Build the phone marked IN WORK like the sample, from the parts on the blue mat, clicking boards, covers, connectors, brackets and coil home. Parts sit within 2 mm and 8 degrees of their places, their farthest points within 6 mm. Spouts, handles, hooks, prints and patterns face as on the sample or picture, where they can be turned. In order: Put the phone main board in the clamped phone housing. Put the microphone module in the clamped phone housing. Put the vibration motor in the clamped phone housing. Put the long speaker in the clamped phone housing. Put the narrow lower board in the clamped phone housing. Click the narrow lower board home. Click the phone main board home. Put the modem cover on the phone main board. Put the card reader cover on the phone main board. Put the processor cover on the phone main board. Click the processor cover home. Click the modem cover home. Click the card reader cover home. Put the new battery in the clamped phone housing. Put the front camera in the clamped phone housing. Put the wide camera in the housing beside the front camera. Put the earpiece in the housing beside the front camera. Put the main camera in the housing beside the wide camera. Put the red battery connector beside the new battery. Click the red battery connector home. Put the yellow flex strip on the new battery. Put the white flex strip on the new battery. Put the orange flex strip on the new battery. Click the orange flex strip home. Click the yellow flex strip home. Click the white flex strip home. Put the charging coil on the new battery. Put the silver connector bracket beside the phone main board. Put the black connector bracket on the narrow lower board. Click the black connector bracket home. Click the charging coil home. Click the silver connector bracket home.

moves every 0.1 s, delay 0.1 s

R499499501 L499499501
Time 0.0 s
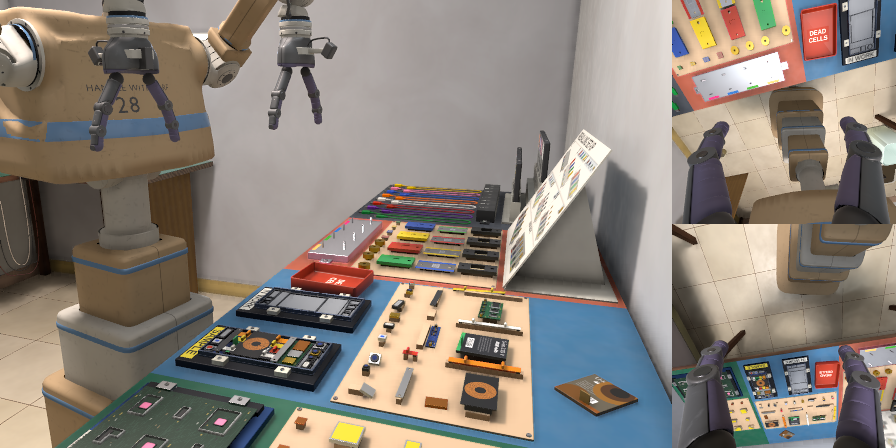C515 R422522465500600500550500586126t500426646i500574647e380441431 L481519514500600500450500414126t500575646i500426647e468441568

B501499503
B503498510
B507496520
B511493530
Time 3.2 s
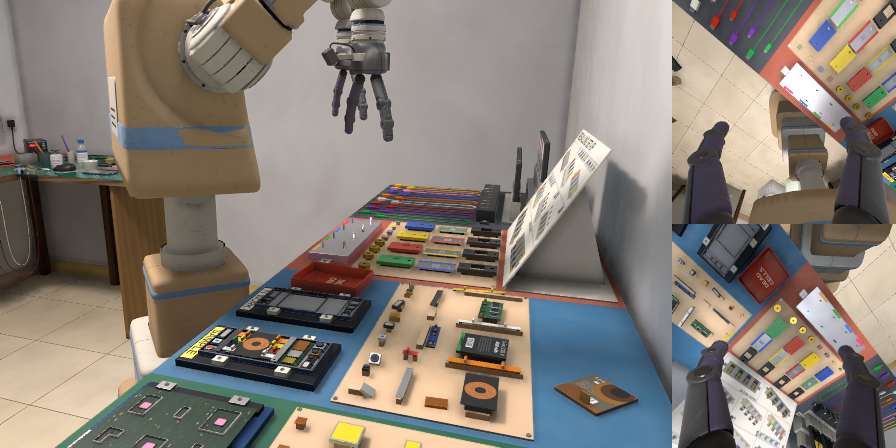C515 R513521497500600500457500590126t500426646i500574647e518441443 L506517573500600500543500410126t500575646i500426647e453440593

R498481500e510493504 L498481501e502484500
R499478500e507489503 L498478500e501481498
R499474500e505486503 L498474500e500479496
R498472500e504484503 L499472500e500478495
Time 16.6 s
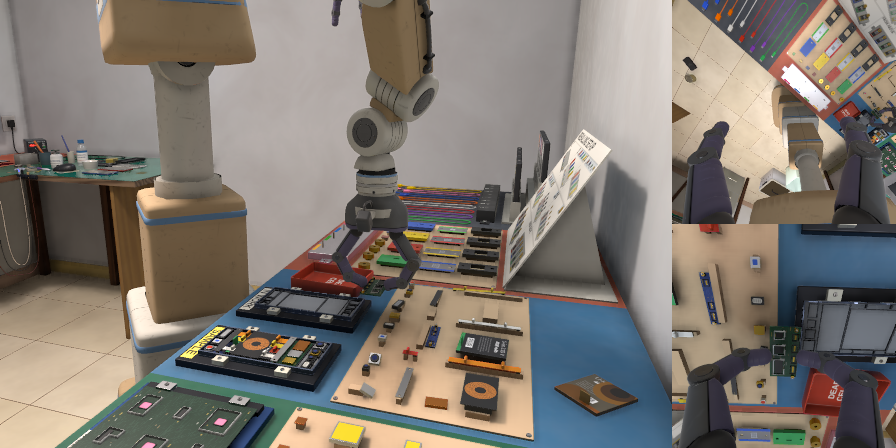C515 R509577443500600500405500532025t500479630i500521631e511468402 L506466573500600500543500410126t500575646i500426647e453390593

R469507502500499500500
R483511501
R493509500
R498504500
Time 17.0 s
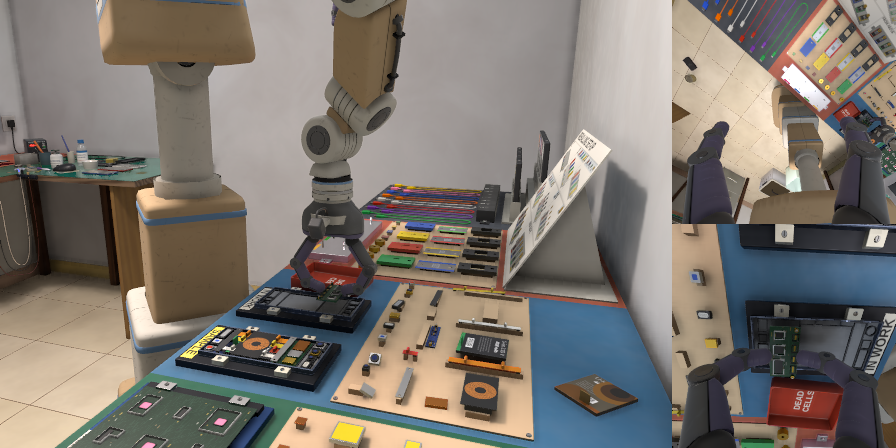C515 R498581443500600500405500531025t500479630i500521631e508472402 L506466573500600500543500410126t500575646i500426647e454390593

R499500501
hold
hold
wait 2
R500499500
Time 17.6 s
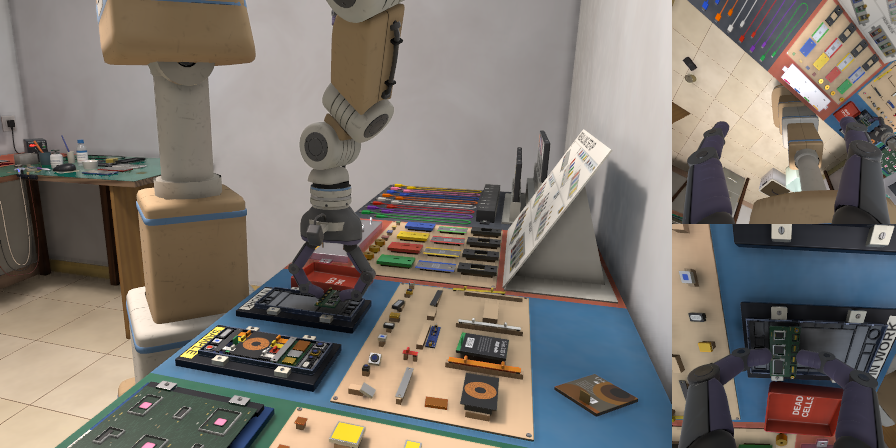C515 R498581443500600500405500530025t500479630i500521631e508472402 L506466573500600500543500410126t500575646i500426647e453390593

hold
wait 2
R499499501
R499501501
R499502501
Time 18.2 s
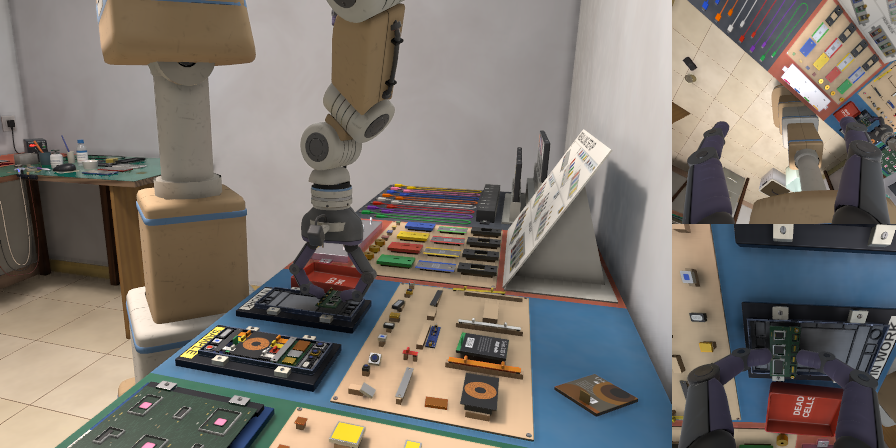C515 R499582443500600500405500530025t500479630i500521631e508472402 L506466573500600500543500410126t500575646i500426647e453390593

R499503500
R499503500
R499503500
R499502500
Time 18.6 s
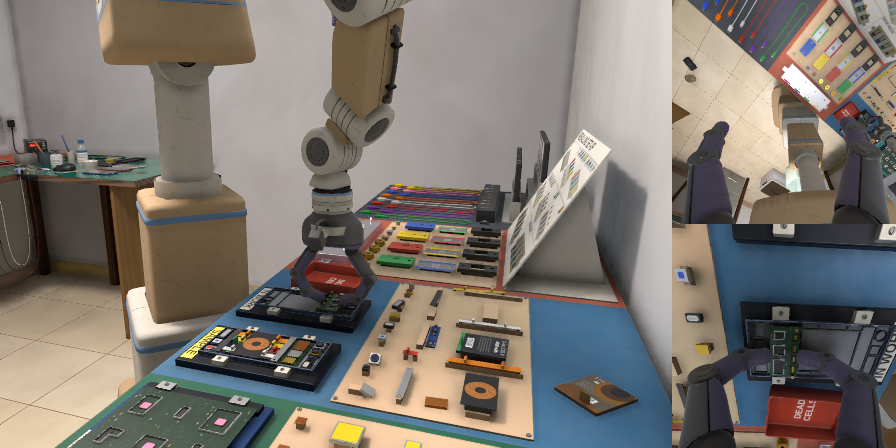C515 R499584443500600500405500531025t500479630i500521631e508474403 L506466573500600500543500410126t500575646i500426647e453390593

hold
hold
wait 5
Rt500504497i500493497
R499499501t500502499i500497499
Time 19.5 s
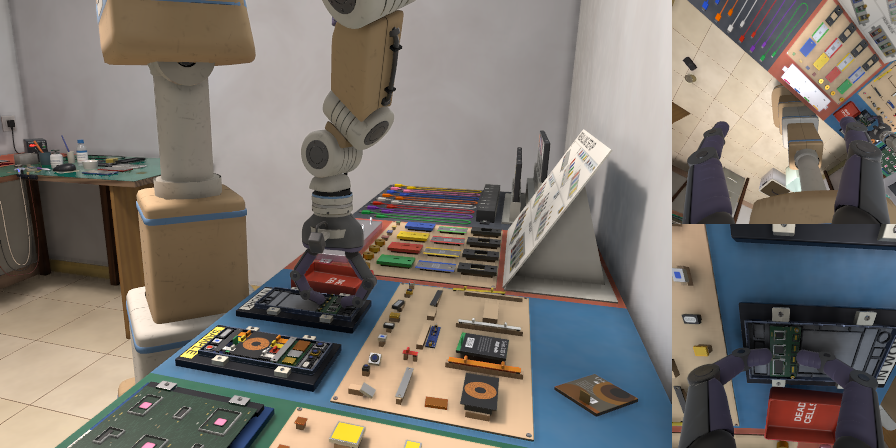C515 R499584443500600500405500530025t500479630i500521631e508474403 L506466573500600500543500410126t500575646i500426647e453390593

Rt500499500i500501500
Rt500497500i500503500
Rt500495500i500505500
hold
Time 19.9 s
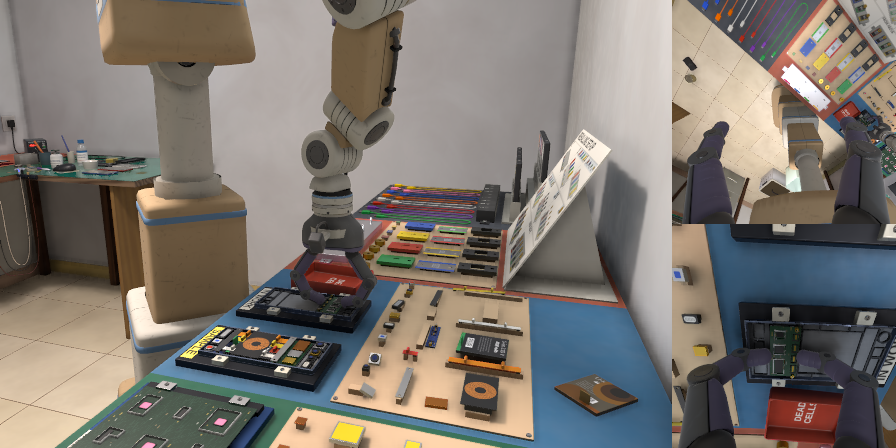C515 R499584443500600500405500531028t500477630i500522630e508474403 L506466573500600500543500410126t500575646i500426647e454390593

hold
hold
R499497500
R499492500
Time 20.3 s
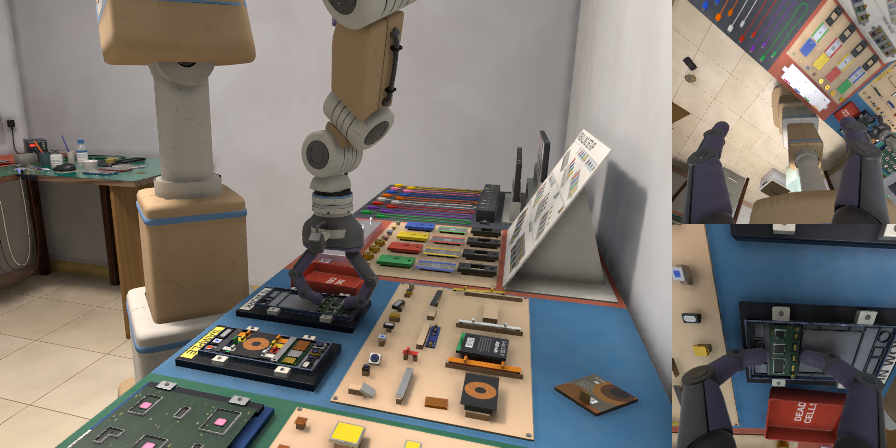C515 R499584443500600500405500530035t500474630i500526631e508474403 L506466573500600500543500410126t500575646i500426647e453390593

R500486499
R506483489
R514483478
R521489467
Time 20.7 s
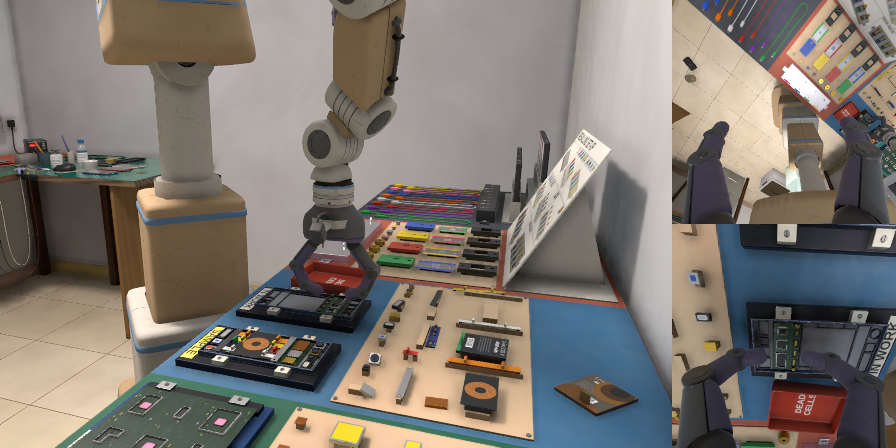C515 R501579440500600500405500531035t500474630i500526631e508468398 L506466573500600500543500410126t500575646i500426647e453390593

R525495461
R524497462
R521498466
R515500476
